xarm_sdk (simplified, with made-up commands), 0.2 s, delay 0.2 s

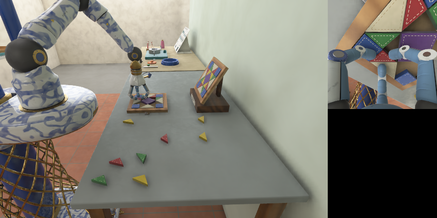R 368 332 21, 0 2 -100, 26 -97 -1, 27, tips 0 -22 133, 19 11 133, -19 10 133. Base. Camera 505 -609 470, 1 87 -49, 100 -1 -1
arm.set_servo_cartesian([367.6, 332.3, 20.7, -179.2, -0.3, 15.0])
arm.set_gripper_position(164)
arm.move_thumb(0.0, -21.9, 133.2)
arm.move_index(19.3, 10.7, 132.9)
arm.move_middle(-18.7, 10.1, 133.1)
base.move(0.0, 0.0, 0.0)

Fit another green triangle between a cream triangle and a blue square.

arm.set_servo_cartesian([367.7, 332.5, 25.5, -179.2, -0.3, 15.0])
arm.set_gripper_position(185)
arm.move_thumb(0.0, -23.7, 133.2)
arm.move_index(20.9, 11.9, 132.9)
arm.move_middle(-20.3, 11.4, 133.1)
base.move(0.2, 0.1, 0.0)
